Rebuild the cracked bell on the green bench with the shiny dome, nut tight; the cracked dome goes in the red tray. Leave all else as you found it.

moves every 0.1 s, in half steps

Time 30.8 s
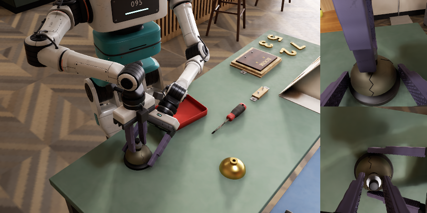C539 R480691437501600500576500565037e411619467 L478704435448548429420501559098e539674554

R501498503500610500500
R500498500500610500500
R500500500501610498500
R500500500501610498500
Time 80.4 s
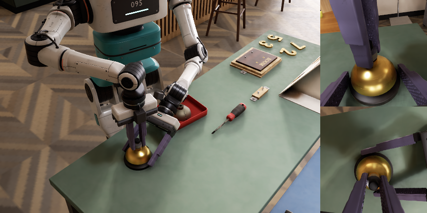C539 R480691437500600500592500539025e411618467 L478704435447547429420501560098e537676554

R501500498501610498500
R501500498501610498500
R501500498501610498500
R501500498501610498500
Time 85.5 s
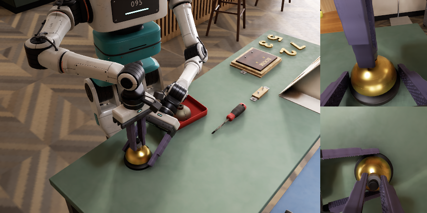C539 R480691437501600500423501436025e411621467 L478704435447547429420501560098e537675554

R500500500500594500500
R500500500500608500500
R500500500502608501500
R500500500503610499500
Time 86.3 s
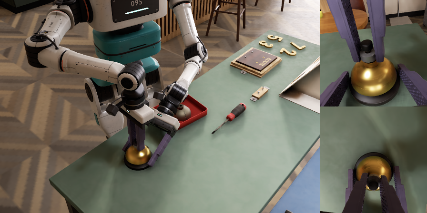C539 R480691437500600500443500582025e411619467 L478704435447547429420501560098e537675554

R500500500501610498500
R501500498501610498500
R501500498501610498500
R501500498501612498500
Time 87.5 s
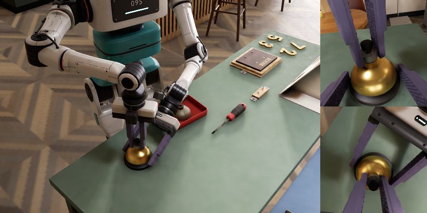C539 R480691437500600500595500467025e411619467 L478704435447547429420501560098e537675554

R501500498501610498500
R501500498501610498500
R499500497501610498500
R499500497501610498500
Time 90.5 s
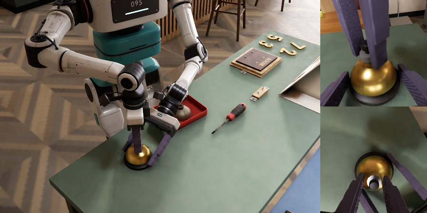C539 R480691437501600500481500598037e411620467 L478704435448547429420501560098e537675554

R500500500500390500500
R500500500500392500500e497498501
R500500500500392500500
R500500500500390500500
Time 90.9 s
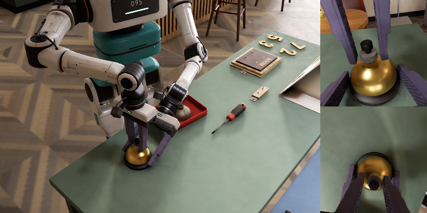C539 R480691437501600500415501553037e411620467 L478704435447547429420501560098e537675554

R500502500498390499500
R500500500498390499500
R500500500499390502500
R500500500499390502500
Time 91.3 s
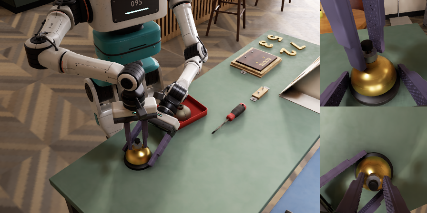C539 R480691437501600500404500472037e411621467 L478704435447547429420501560098e537675554

R500500500500396500463e500494500 Le500502500
R500500500500430500500
R500498500498466499500
R500500500
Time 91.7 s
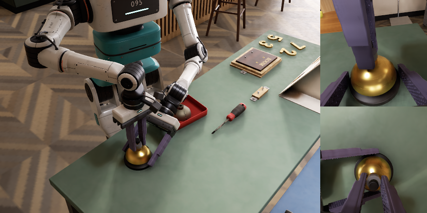C539 R480691437501600500426500433026e411620467 L478704435447547429420501560098e537675554

R500500500500498500500
hold
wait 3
R500500500500546500500
R500500500502592501500
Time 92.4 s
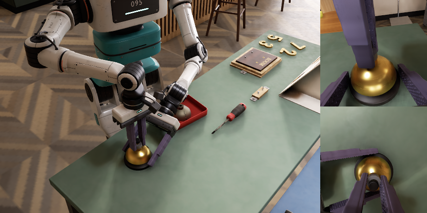C539 R480691437501600499417500444025e411620467 L478704435447547429420501560098e537675554

R500500500502608501500
R500500500500610500500
R500500500501610498500
R500500500501610498500
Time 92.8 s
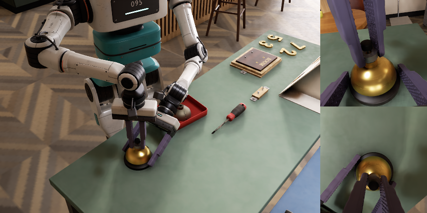C539 R480691437500600499403500523025e411620467 L478704435447547429420501560098e537675554

R500500500501610498500
R500500500501610498500e500492500
R500500500501610498500
R501500498501610498500
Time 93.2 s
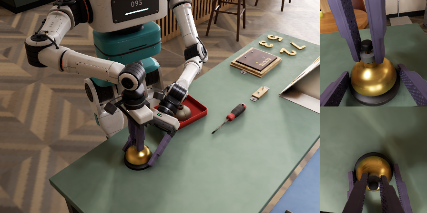C539 R480691437500600499452500588025e411619467 L478704435447547429420501560098e537676554

R501500498501610498500
R501500498501610498500
R501500498501610498500
R501500498501610498500
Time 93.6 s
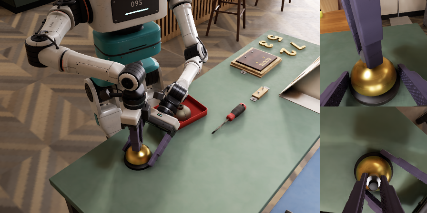C539 R480691437500600500533500595025e411619467 L478704435447547429420501560098e537676554

R501500498501610498500
R501500498501610498500e497492501
R501500498501610498500
R501500498501610498500
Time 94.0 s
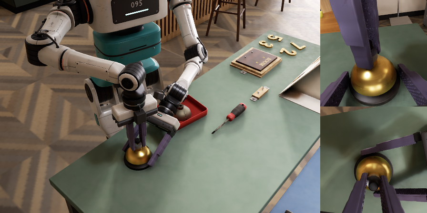C539 R480691437500600500592500539025e411618467 L478704435447547429420501560098e537676554

R501500498501610498500
R501500498501610498500
R501500498501610498500
R501500498501610498500
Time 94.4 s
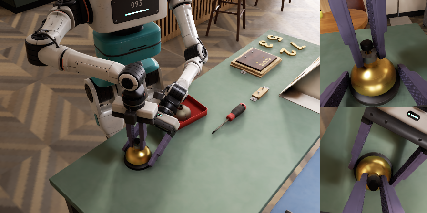C539 R480691437500600500591500458025e411618467 L478704435447547429420501560098e537676554

R501500498501610498500
R499500497500610500500
R499500497500610500500
R499500497500604500512
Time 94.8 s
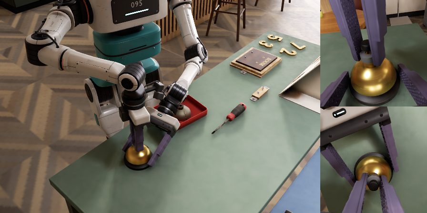C539 R480691437500600500530500405025e411618467 L478704435447547429420501560098e537676554

R499500497500572500500e500494500
R498500499500534500500
R498500499500512500500
hold
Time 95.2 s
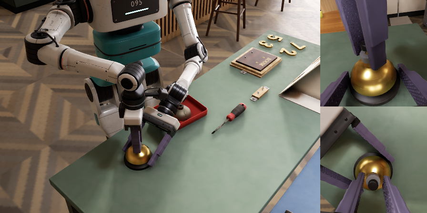C539 R480691436500600500495500400037e411617467 L478704435447547429420501560098e537675554

hold
hold
hold
R502500501500454500500
R502500501500406500500
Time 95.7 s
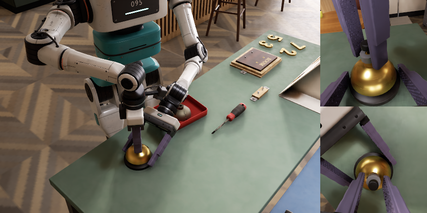C539 R480691437500600500519500402037e411617467 L478704435447547429420501560098e537675554

R500500500498390499500
R500500500498390499500
R500500500500390500500
R500500500500390500500
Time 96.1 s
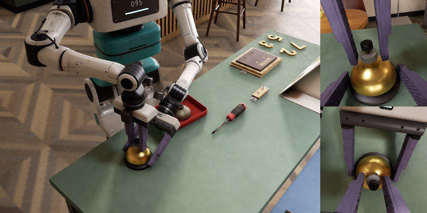C539 R480691437501600500586500449037e411619467 L478704435447547429420501560098e537675554

R501500498498390499500e500496500
R500500500498390499500
R500500500498390499500
R498500499499392502500
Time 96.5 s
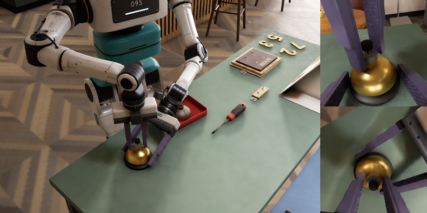C539 R480691437501600500596499529037e411619467 L478704435447547429420501560098e537675554

R500500500499392502500
R502500501500390500500
R500500500500390500500
R500500500498390499500
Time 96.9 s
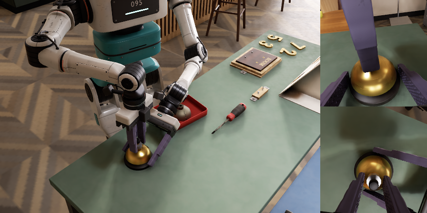C539 R480691437500600500543500590037e411619467 L478704435447547429420501560098e537675554

R500500500498390499500
R500500500500390500500e497496501
R500500500500390500500
R500500500500390500500
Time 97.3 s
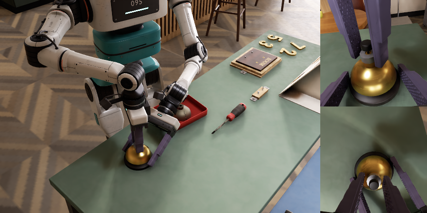C539 R480691437501600500461501592037e411619467 L478704435447547429420501560098e537675554

R498502499499390502500
R500500500499390502500
R502500501500390500500
R500500500500390500500
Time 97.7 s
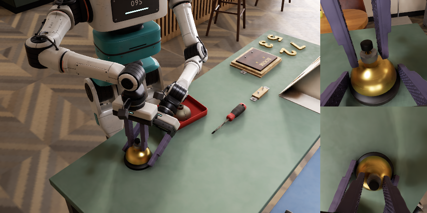C539 R480691437501600500406501533037e411620467 L478704435447547429420501560098e537675554

R498500499498390499500
R500500500498390499500
R500500500500392500500
R500500500499398502463
